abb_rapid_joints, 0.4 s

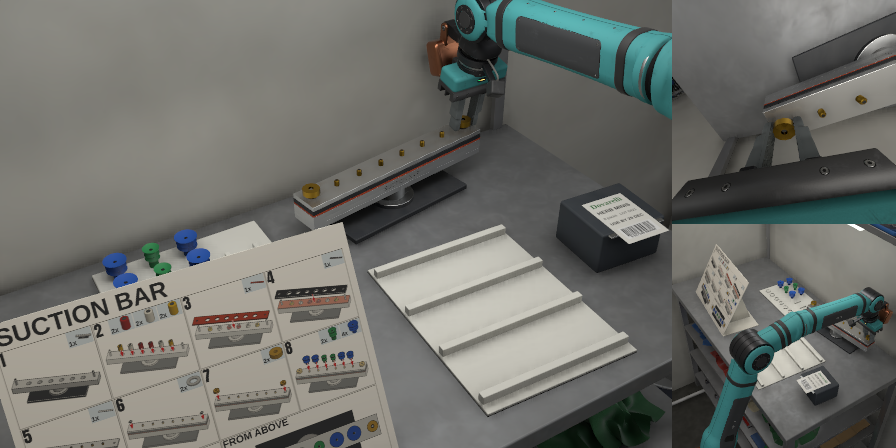R joints 10 16 80 0 72 2, 857 -139 106, 20 -4 -98, 20 98 0, 27. Base. Camera -31 877 849, 63 -50 -59, -65 -76 -4
MoveAbsJ [9.8,16.2,79.5,-0.2,72.2,1.8], vmax, fine, tool0;
g_MoveTo 27.2;
Set_base [0.0,0.0,0.0];

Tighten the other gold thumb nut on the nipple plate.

MoveAbsJ [7.0,18.6,76.3,-10.2,79.0,60.6], vmax, fine, tool0;
g_MoveTo 0.1;
